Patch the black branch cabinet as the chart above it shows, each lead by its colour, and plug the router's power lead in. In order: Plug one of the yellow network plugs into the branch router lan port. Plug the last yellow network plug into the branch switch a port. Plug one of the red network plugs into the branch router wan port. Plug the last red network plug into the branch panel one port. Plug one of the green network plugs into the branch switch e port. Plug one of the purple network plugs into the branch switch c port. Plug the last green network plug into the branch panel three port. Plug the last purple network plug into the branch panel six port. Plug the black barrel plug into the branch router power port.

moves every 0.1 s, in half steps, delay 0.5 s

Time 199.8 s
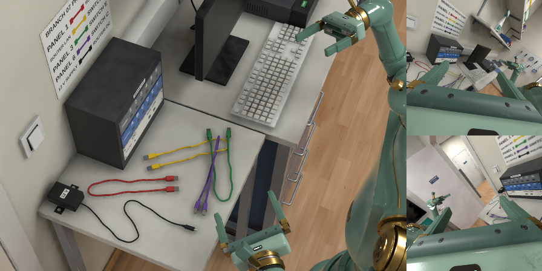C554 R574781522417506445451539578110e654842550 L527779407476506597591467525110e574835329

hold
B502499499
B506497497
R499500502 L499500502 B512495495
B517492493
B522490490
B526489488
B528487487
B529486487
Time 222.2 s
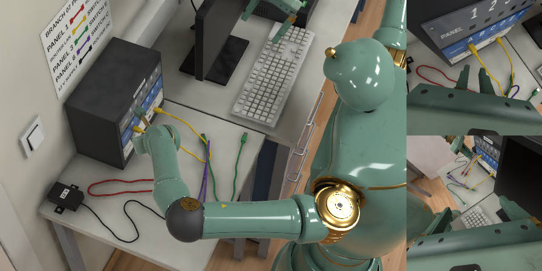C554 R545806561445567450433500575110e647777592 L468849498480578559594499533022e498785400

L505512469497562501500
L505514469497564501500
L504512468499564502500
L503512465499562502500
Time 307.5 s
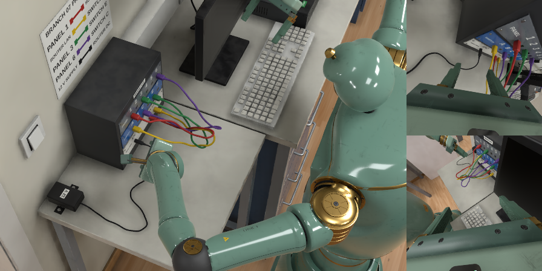C554 R545806561445567450433500575110e647777592 L470850485473571565537445575060e501795382

L502498501498500499464
L499486506494500503500
L495474513489498508500
L492460523484496512500
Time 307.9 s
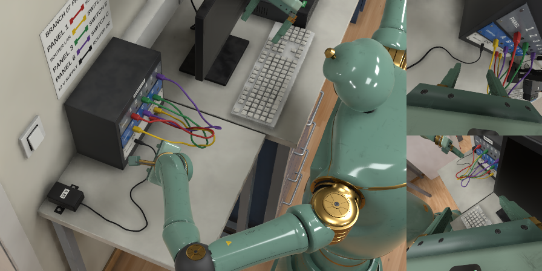C554 R545806561445567450433500575110e647777592 L473849483473572564537447576060e503794379

L490448531481494515500
L487438536475494516500
L484436542472494519500e495426584
L484446546472496519500e504428593
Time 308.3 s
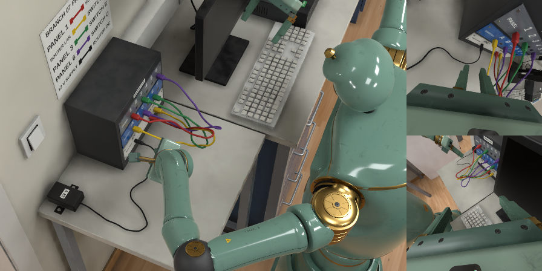C554 R544806561445567450433500575110e647777592 L473847484471574561538450578024e502792380

L484462550472496519500
L482480550474498518500
L483492548478498515500
L486500538483500511500
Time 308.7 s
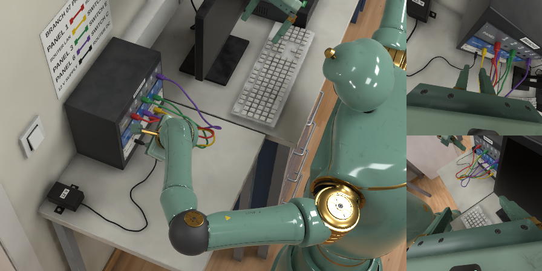C554 R544806561445567450433500575110e647777592 L471836491461579547539468586024e500783391

L492502527489500508500
L498504512495500504500
hold
hold
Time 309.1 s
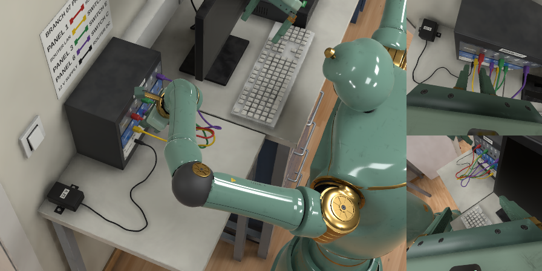C554 R544806561445567450433500575110e647777592 L467829502450581530540491591024e501770412

L500498500500500500500
hold
hold
L492510502
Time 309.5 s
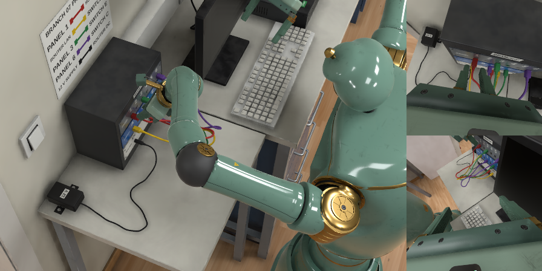C554 R545806561445567450433500575110e647777592 L465830507446581524540500592024e503769424

L483520507
L482526508
L482526508503500499500
L485520506
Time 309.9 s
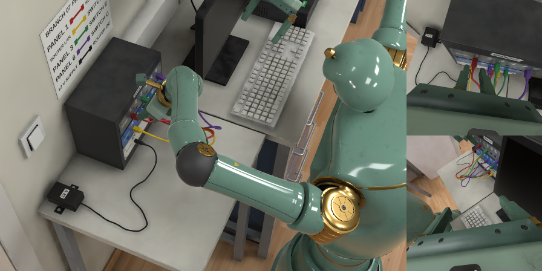C554 R545806561445567450433500575110e647777592 L465830507446581523540500592024e503769424

L491516504
hold
hold
hold
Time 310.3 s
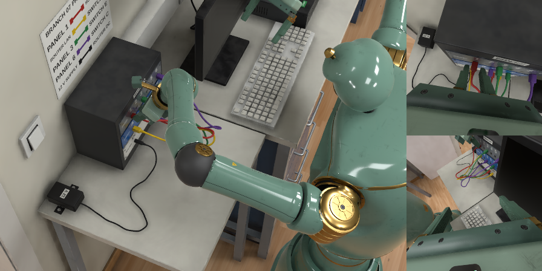C554 R544806561445567450433500575110e647777592 L462834508447581524540500592024e502772426

L501500498500500500476
hold
hold
hold
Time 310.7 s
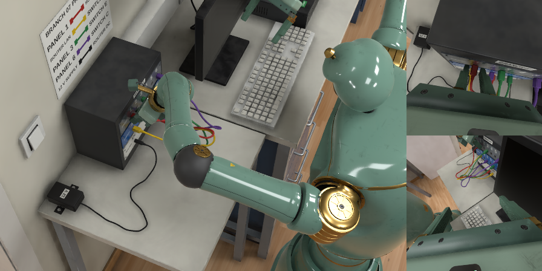C554 R544806561445567450433500575110e647777592 L460837509447581524540499592024e501775427

L500498500
L494498503
L488498505
L485500506
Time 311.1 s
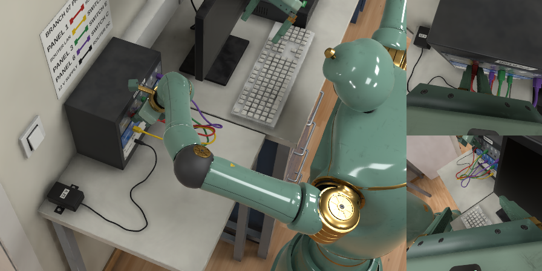C554 R545806561445567450433500575110e647777592 L460837509447581524540499592013e501775427

hold
L492500502
L497500501
L504500497
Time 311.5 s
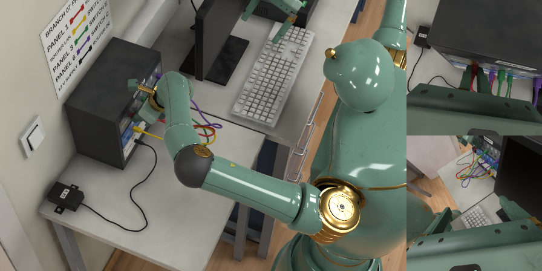C554 R545806561445567450433500575110e647777592 L460837509447582524540499592013e501776427

L506498497
L508498498
hold
hold
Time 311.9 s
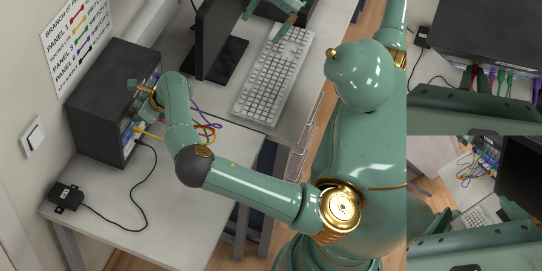C554 R545806561445567450433500575110e647777592 L460837509447581524540499592013e502776427

L508498498498500499514
L508498498498500499509
hold
hold
L502494496
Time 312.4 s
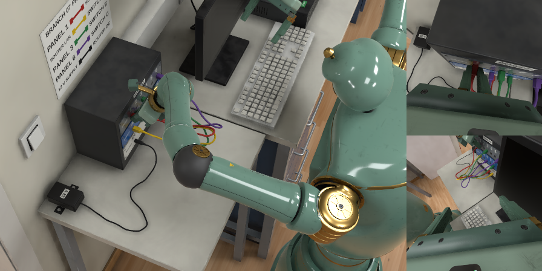C554 R544806561445567450433500575110e647777592 L460837509446581525540499592013e501775427

L511482492
L523468487
L533460481
L543458471500500500538
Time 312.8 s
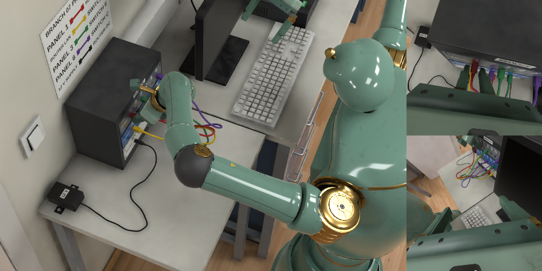C554 R545806561445567450433500575110e647777592 L461837509446581524540499592022e502775427

L552462458
L553468452
L550474454
L541480463
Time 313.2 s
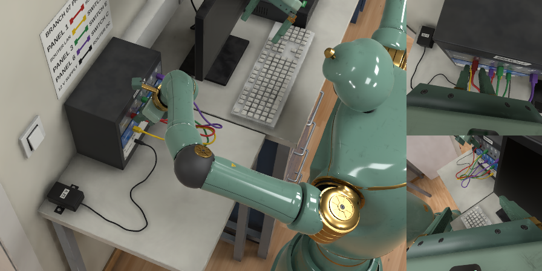C554 R544806561445567450433500575110e647777592 L463833508446581524540499592022e502772425

L529486472
L518492483
hold
hold
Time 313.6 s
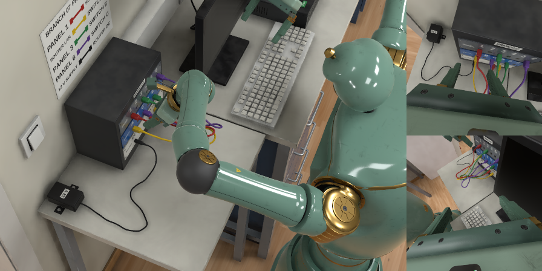C554 R545806561445567450433500575110e647777592 L474825500446581524540499592060e504764416

hold
hold
hold
hold
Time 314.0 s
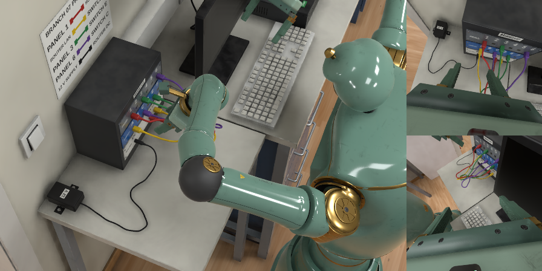C554 R545806561445567450433500575110e647777592 L481822493446581524540499592060e505761410

hold
hold
hold
hold
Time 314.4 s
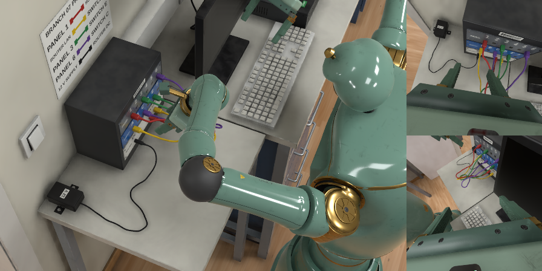C554 R545806561445567450433500575110e647777592 L481822493446581524540499592060e505761410

hold
hold
hold
hold
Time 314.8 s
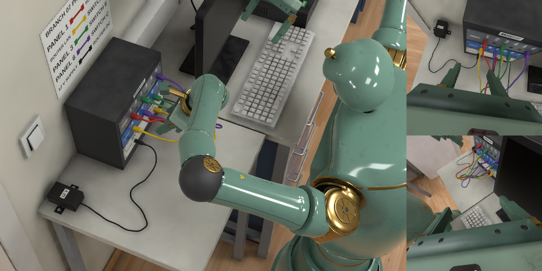C554 R545806561445567450433500575110e647777592 L481822493446581524540499592060e505761410

hold
hold
hold
hold
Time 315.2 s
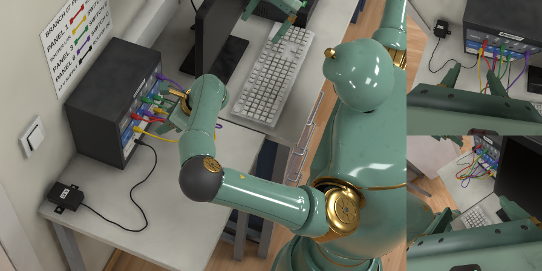C554 R545806561445567450433500575110e647777592 L481822493446581524540499592060e505761410

done
